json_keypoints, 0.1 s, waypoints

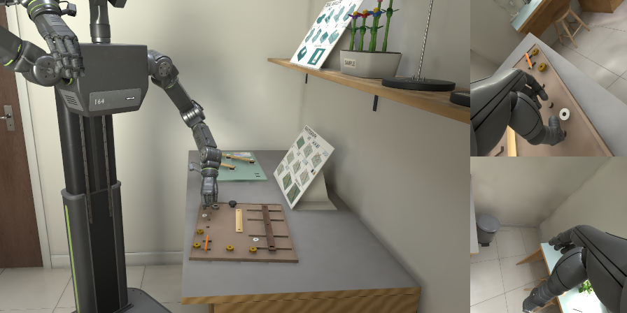R 453 -306 582, 0 0 -100, 100 0 0, 81, tips 13 -10 103, 18 89 104, 3 90 105, -11 90 102, -24 88 86. L 338 217 44, 0 0 -100, -67 74 0, 17, tips 14 -19 91, 14 -59 92, 5 -37 62, -9 -34 55, -18 -33 50. Base. Camera 1264 -676 657, -63 72 -30, 74 67 3
{"right": {"points": [453.2, -305.9, 701.5, 402.7, -305.8, 581.6, 503.3, -305.8, 581.4], "thumb": [12.5, -10.4, 103.3], "index": [17.7, 89.0, 104.3], "middle": [3.3, 89.6, 105.3], "ring": [-10.5, 89.9, 102.2], "little": [-23.7, 87.8, 85.8]}, "left": {"points": [337.9, 217.5, 164.1, 326.2, 230.9, 44.0, 350.8, 203.5, 44.2], "thumb": [14.1, -18.7, 90.6], "index": [14.0, -59.4, 91.6], "middle": [5.4, -36.8, 62.3], "ring": [-8.5, -33.7, 55.3], "little": [-18.2, -32.7, 50.0]}, "base": [0.0, 0.0, 0.000]}

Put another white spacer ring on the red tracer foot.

{"right": {"points": [454.0, -305.8, 701.2, 403.6, -305.8, 581.3, 504.2, -305.8, 581.2]}, "left": {"points": [337.5, 216.3, 151.6, 325.7, 230.1, 31.6, 350.6, 202.7, 31.7], "thumb": [14.1, -18.5, 90.6], "middle": [5.5, -36.9, 61.6], "ring": [-8.6, -33.7, 55.3], "little": [-17.8, -32.6, 49.4]}, "base": [-0.2, -0.1, 0.000]}
